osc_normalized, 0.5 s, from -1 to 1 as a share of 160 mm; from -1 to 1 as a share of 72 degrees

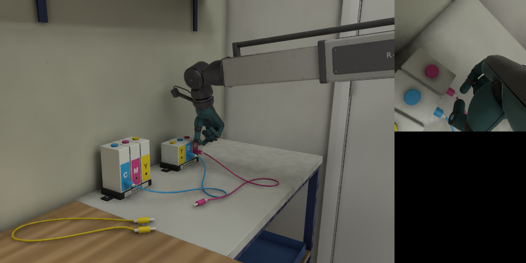R 732 215 62, -14 33 -94, 29 -89 -35, 0, tips 17 35 104, 19 61 103, 7 33 70, -8 28 65, -18 31 57. Base. Camera -106 859 378, 78 -58 -24, -60 -80 0

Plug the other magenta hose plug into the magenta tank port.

[-0.570, 0.361, 0.085, -0.072, -0.090, 0.426, 0.81, 0.002, -0.027, 0.000, -0.002, 0.032, 0.011, -0.008, 0.021, 0.083, -0.003, 0.017, 0.049, -0.004, -0.002, 0.066, 0.000, 0.000, 0.000]
